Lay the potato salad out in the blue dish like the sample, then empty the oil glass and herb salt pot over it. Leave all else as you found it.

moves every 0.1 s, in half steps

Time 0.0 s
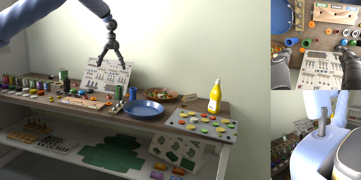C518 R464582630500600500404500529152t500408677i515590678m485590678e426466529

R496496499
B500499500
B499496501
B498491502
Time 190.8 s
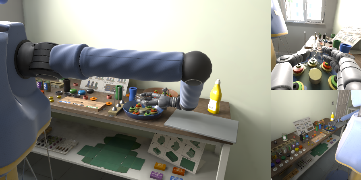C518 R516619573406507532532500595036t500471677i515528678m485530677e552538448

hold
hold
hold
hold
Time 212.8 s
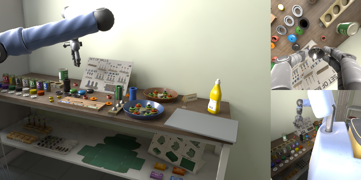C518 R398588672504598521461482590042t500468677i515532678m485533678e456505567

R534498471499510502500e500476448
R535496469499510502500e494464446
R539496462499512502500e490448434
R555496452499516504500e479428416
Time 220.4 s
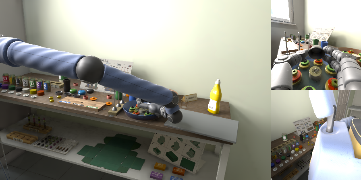C518 R518619571442500581581500558042t500468677i515532678m485533678e454554487

hold
hold
hold
hold
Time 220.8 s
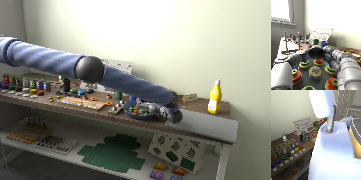C518 R518619571442500581581500558042t500468677i515532678m485533678e454554487

hold
hold
hold
hold
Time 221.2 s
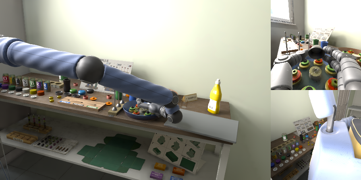C518 R518619571442500581581500558042t500468677i515532678m485533678e454554487

R494500505493500496500
R494502506486500491500
R493500508480500485500
R493496508475502479500
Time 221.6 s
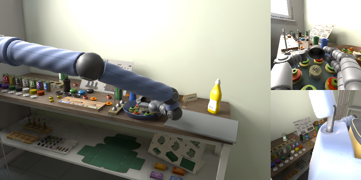C518 R517620572442510581581500559042t500468677i515532678m485533678e453549487

R491492508471502478500
R491490508471500478500
R493492510471500480500
R493492510471500480500
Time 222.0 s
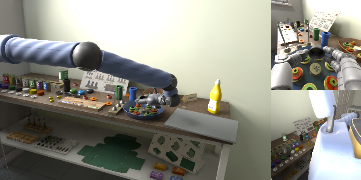C518 R516620574446535576581500558042t500468677i515532678m485533678e451538483

R493492508471500478500
R491494510471500478500
R491494510471500478500e495458503
R493492510473500479500e495452503
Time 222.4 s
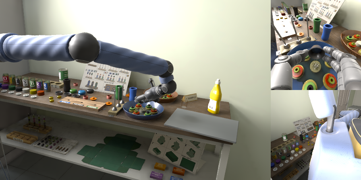C518 R515620575453558566581500558042t500468677i515532678m485533678e449529479

R493492510473500479500e496450511
R491492508473500481500e500460515
R492478506483496486500e501466515
R494460506495492490500
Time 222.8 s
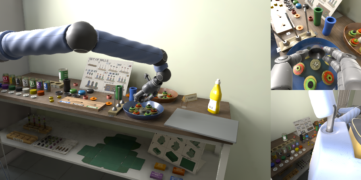C518 R514619576461574554581499559042t500468677i515532678m485533678e447519479

R491440508501488492500
R483426514503484490500
R469416524504478487500
R455410536505474483500
